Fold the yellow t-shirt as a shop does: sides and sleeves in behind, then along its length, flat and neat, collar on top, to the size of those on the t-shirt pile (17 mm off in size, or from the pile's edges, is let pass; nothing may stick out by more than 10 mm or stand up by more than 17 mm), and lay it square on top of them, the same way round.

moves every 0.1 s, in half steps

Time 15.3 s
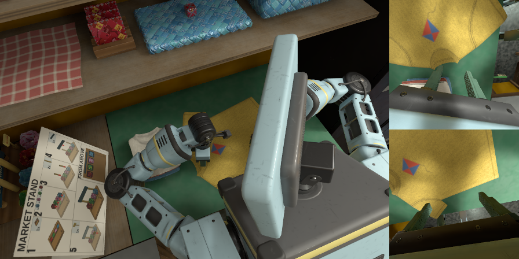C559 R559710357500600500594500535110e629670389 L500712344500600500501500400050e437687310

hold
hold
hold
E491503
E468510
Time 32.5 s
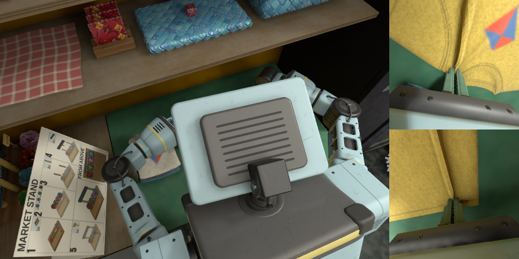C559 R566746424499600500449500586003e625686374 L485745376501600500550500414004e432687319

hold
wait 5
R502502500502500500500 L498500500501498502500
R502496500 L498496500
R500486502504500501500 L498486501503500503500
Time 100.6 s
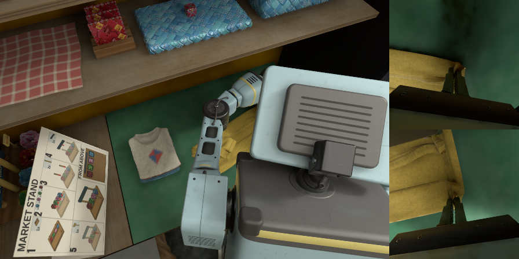C559 R588745395499600501583500556005e653694351 L571744422500600500583500555005e512683372

L500506502500498500490
hold
hold
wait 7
R502502501 L500500500
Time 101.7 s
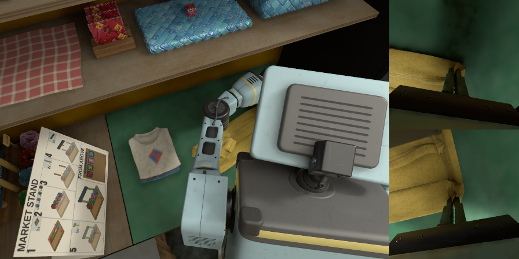C559 R588745395500600500583500556005e652694351 L571744422500600500583500556004e512683372

R502496500 L498494500
R500488500 L498488500
R498482499 L498482499502500500500
R495474497501500498500e498480507 L495476497501500498500
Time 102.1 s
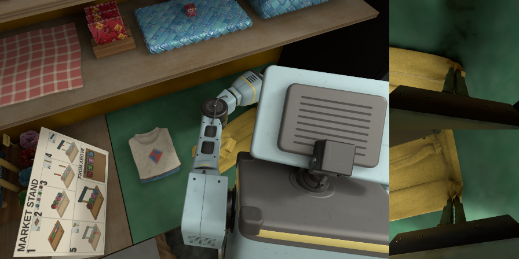C559 R587742395500600500583500556005e652693352 L570741422500600501583499556004e511682373

R493468498 L493470496501500498500
R491464496501500498500 L491464496501500498500
R490460492501500496500 L490458494503500497500
R486456491503500495500 L487456491503500495500
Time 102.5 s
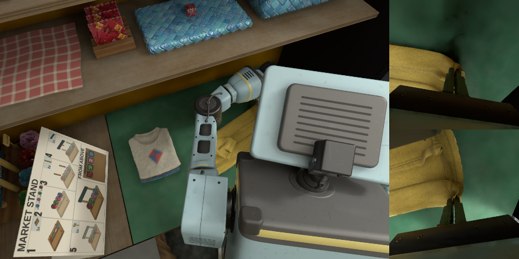C559 R586734394503600502583496556005e651688353 L568733421503600503583496556004e505678374

R483456488 L483454488
R478456487501500498500 L478456487501500496500
R478456485501500496500e484460510 L478456485
R475456483503500495500e482444512 L475458483501500498500
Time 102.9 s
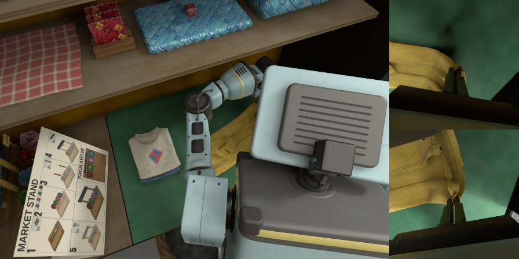C559 R581724391506600504583493556005e648682355 L564723418505600504583493556004e496674374

R473460482e482444511 L473460482503500497500
R471464480501500498500e483452506 L471464480503500495500
R469466481503500495500e477460506 L471464480501500496500
R466468479503500495500e471460507 L468470479501500496500
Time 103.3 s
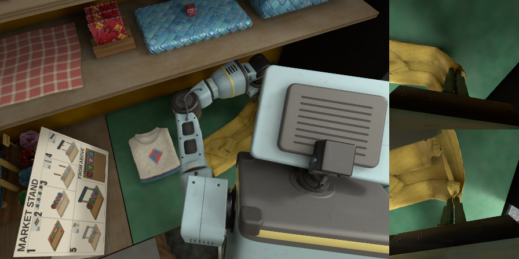C559 R574716386509599506582490556005e644671357 L557715413508599506582490556004e487670373

R466470477501500496500e470456505 L466472477503500495500e450486489
R463470476503500495500e466462504 L463470476503500495500
R461472474e466462502 L463470474503500495500
R463482474501500498500e467462500 L460482472
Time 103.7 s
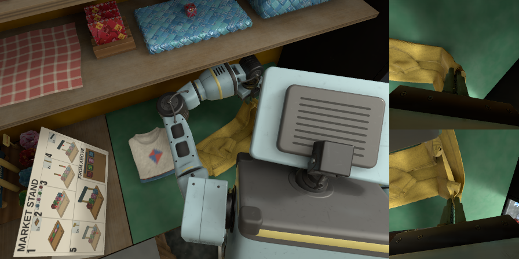C559 R566710381511599508582486555005e636662358 L549709408512599508582486555004e475669370

R461482476503500497500e463464499 L461482474501500496500
R460488472503500495500 L461490474503500495500
R459492473503500495500 L460494472
R461492474 L461492474501500498500
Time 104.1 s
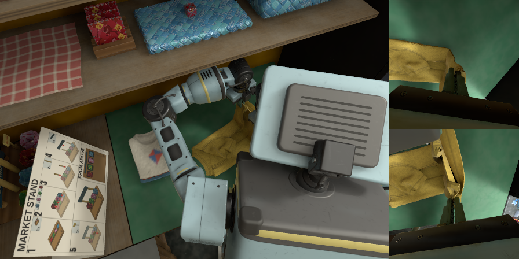C559 R557707375515598510582482555005e628657358 L540707402514598510582483555004e464668366

R463494476501500498500 L463494476501500496500
R468496479501500498500 L468496479
R471496480501500498500e470482495 L473498480501500498500
R478498485501500498500e473470492 L478498485
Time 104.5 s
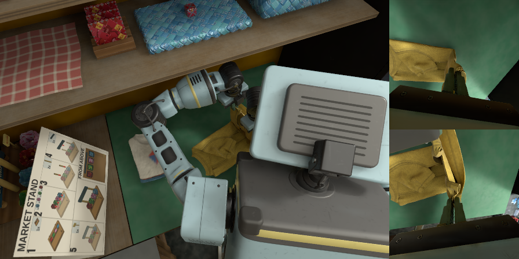C559 R550706370516598511581480555005e620655357 L533706397516598511581480555004e456668361

R483498490e480474493 L483500488501500498500
R488500493 L488500493
R493500496 L493500496
hold
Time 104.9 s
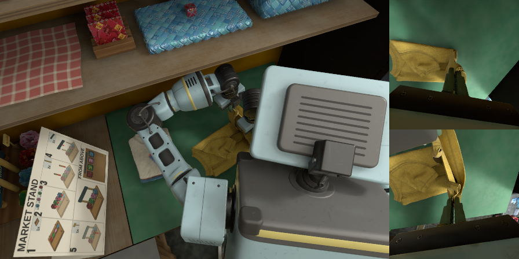C559 R548706369517598511581480555005e617651356 L531706396517598512581479555004e452669359

hold
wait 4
L502500501
R502500500 L504500501500502500500 B500500502
R506500501502502500500 L506500501 B500500503
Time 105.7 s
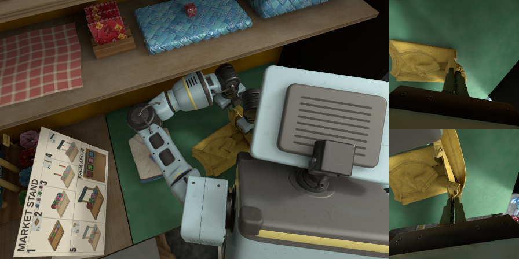C559 R548706369517598511581480555005e617651357 L531706396517598511581479555004e453669359

R508500500 L509500502500502500500 B500500505
R508500500500502500500 L511500504 B500500506
R509500502500504500500 L511500504500502500500 B500500507
R511500502 L515500503500504500500 B500500508
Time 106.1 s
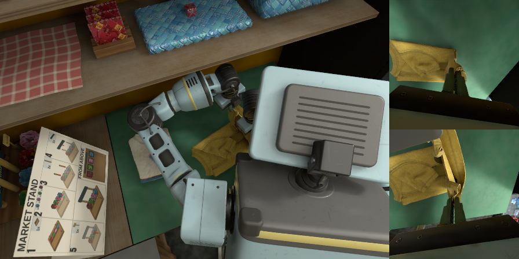C559 R548706368517598512581480554005e617651358 L531706396517598511581480555004e453669358

R515500501500504498500 L517500502502504500500 B500500509
R517500503500504498500 L519500504502504500500 B500500511
R517500503500504500500 L522500506500506498500 B500500512
R519500502500506500500 L524500506500506498500 B500500513
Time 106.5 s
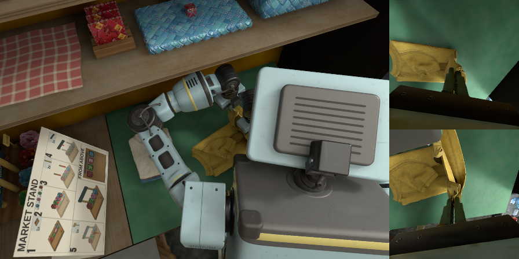C559 R548706369517598512581479555005e617651360 L531706396517598512581479554004e453669357

R521500502500506500500 L525500505500506500500 B500500514
R522500500500506500500 L527500505500506500500 B500500515
R523500502500508500500 L530500507500506500500 B500500516
R525500502500508500500 L531500507500506500500 B500500517
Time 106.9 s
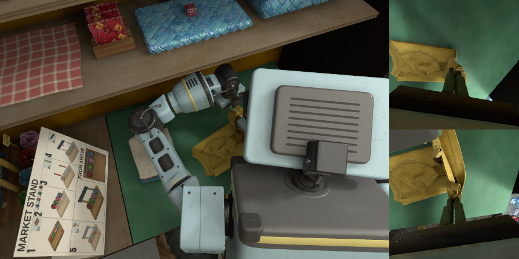C559 R548706368517598512581479554005e617652363 L531706396517598511581479554004e454669355

R527500502500506500500 L533500507500506500500 B500500518
R527500503500508500500 L535498508502508500500 B500499519
R528500503500508500500 L537498506502508500500 B500499520
R530500503500508500500 L537500508500508500500 B500500521
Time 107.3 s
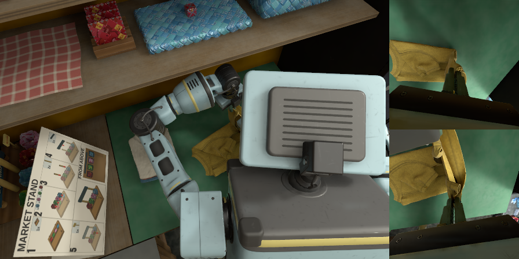C559 R549706368517598512581479555005e617652367 L531705396517598512581479555004e456668353

R530500502500508500500 L537500509500508500500 B500500522
R528500502500508498500e528494500 L539500508500508498500 B500500522
R532500502500510498500e526490499 L542500508500510498500 B501500522
R534500503500510500500 L542500509500510500500 B501500523
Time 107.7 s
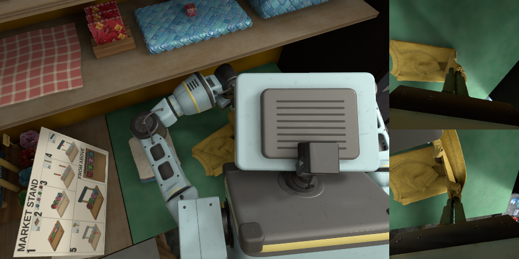C559 R548706368517598512581479554005e616651371 L531705396517598511581479555004e457668350

R534500504500510500500 L542500509502510500500 B500500524
R534498504500510500500 L542500510502510500500e534490516 B500500524
R534498501500510500500 L542500509500508500500 B500500524
R534500503500510500500 L544500508500508500500 B500500524
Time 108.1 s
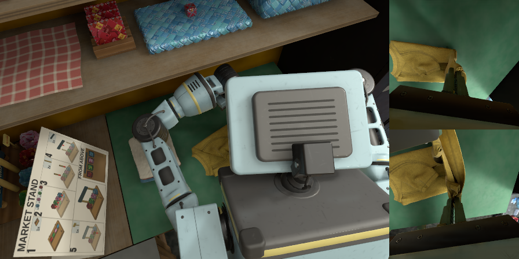C559 R548706368517598512581479554005e616651375 L531706396517598511581480555004e459667347

R534500504500510500500 L546500509500510498500 B500500524
R534500503500510500500 L545500510500510498500 B500500524
R534500503500508500500 L545500510500510500500 B500500525
R536500504500510498500 L543500509502510500500 B500499525
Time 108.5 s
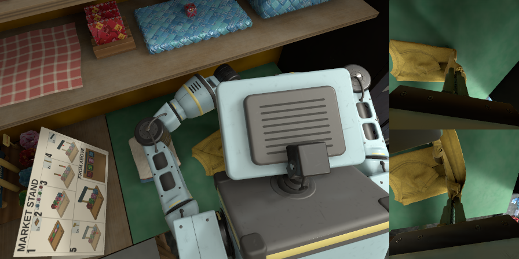C559 R548706368517598512581480555005e615651380 L531706396517598511581480555004e461667343

R536500503500510498500 L543498508502510500500 B500499524
R534500501500510500500 L543500509500510500500 B500500524
R534500502500510500500 L543500510500510500500 B500500524
R532500504500510500500 L541500510500508498500 B500500524
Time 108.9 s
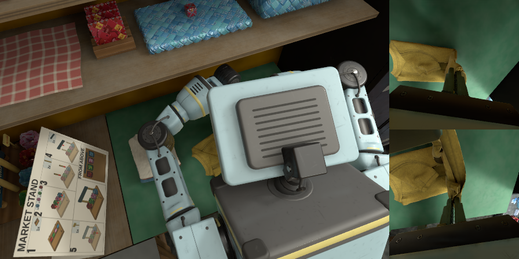C559 R548706368517598512581479554005e614652384 L531706396517598511581480554004e464666339

R532500503500508500500 L543500509500508498500 B500500523
R532500503500508500500 L543500508500510500500 B500500522
R532500504500510498500e531496500 L539500508500508500500 B500500522
R531500502501510498500e529496500 L537500508500508500500 B500500522
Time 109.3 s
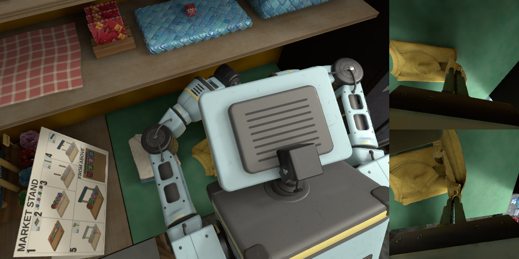C559 R548706369517598512581479554005e612652388 L531706396517598511581480555004e467666336

R529500502500508500500e530496498 L537500509501508498500 B500500521
R529500502500508500500 L536500507501508498500 B500500520
R528500503500508500500 L535498507502508501500 B501500519
R527500503500506500500 L533498507502508501500 B501500518
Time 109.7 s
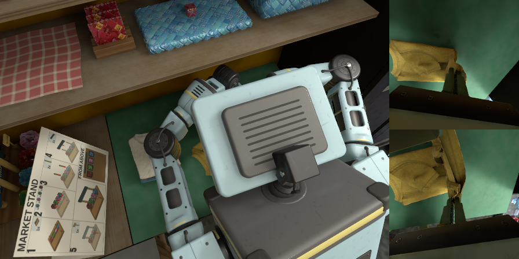C559 R548706368517598512581479554005e611651391 L531705396517598512581479555004e470666333

R525500502498506499500 L531502507500506500500 B500500517
R523500502500506500500 L530502507500506500500 B500499517
R523500502500506500500 L528500505500506500500 B500499516
R521500502501506498500 L526498506500506500500 B500500514
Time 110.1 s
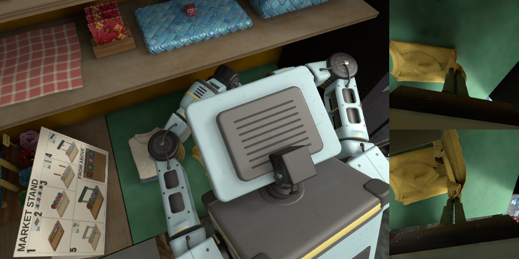C559 R548706369517598512581480555005e610652394 L531706396517598512581480555004e473665330

R519500501501506498500 L524500506500506500500 B500500513
R515500500500506500500 L520500504501504498500 B500500512
R514500502 L520500504501504498500 B500500511
R514500502500504500500 L518500504500504500500 B500500510
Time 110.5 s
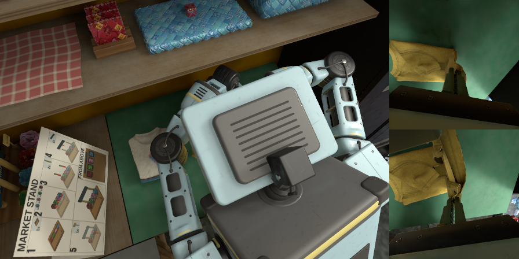C559 R548706368517598512581479555005e609652395 L531706396517598512581479555004e475665328

R513500501 L515500505 B500500509
R510500502500502500500 L512500503500502500500 B500500507
R508500502500502500500 L510498503 B500500506
R506500501500502500500 L508498502500502500500 B500500505
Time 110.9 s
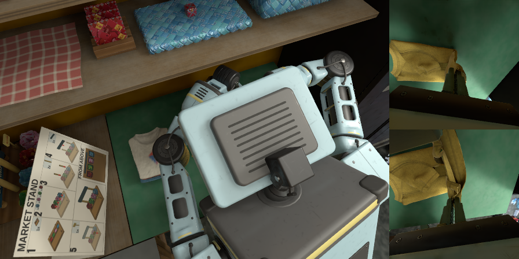C559 R548706369517598512581479555005e609653397 L531706396517598511581480555004e477665327

R504500500 L506500501 B500500504
R503500499500502500500
L502500501
hold
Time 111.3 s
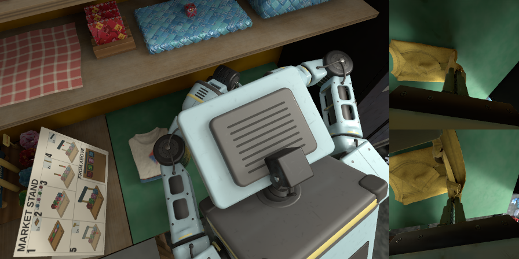C559 R548706368517598512581479555005e608653397 L530706396517598511581480555004e478665327

hold
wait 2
R498500499 L498500499
R496500496501500498500 L496500496501502498500
R490502493 L491502491
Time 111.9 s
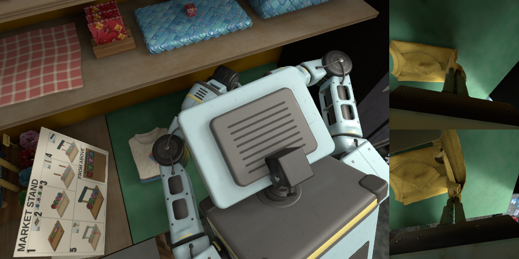C559 R547706368518598512581479555005e607653397 L530706395517598512581479555004e477665327

R485502490502500496500 L486504488502500496500
R480504486502500496500 L482504487502500496500
R476506481504500497500 L477506484503500495500
R472508479504500496500 L472508479503500495500
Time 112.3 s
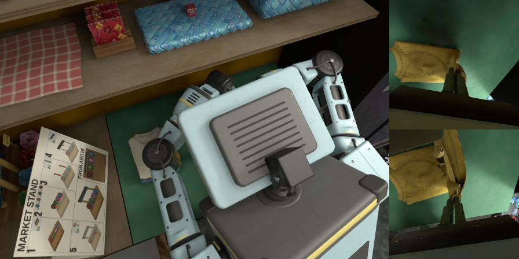C559 R543707364520597514580476554005e600652397 L526707392520597513580476554004e469667324

R469510478503500495500 L467512477504500496500
R465512476503500495500e445480488 L465514476504500496500
R465514476504500496500e444472483 L465516476503500495500
R465516476504500496500e442482482 L466516474504500493500
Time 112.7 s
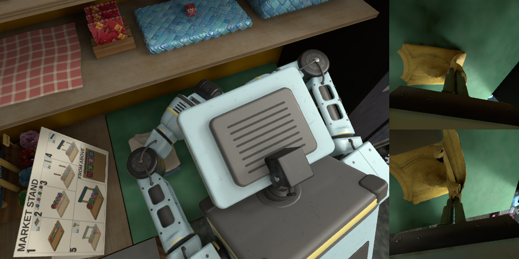C559 R535710359524596517579471553005e587649394 L518710386524596516579471554004e458670319

R467518477503500495500e445500486 L468518475504500493500
R469520478503500495500e445504484 L467520477503500495500
R469524478504500496500 L467524477503500495500
R469526478504500496500 L469526478503500495500
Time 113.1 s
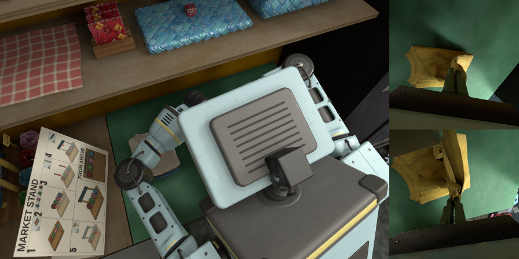C559 R528715354528594519578466553005e575649391 L511715381528594519578466553004e448675312

R469528478503500495500 L470528479504500496500
R470528480503500495500 L472530479504500496500
R471530481504500496500 L472530479503500495500
R473532482504500496500 L474532480503500495500
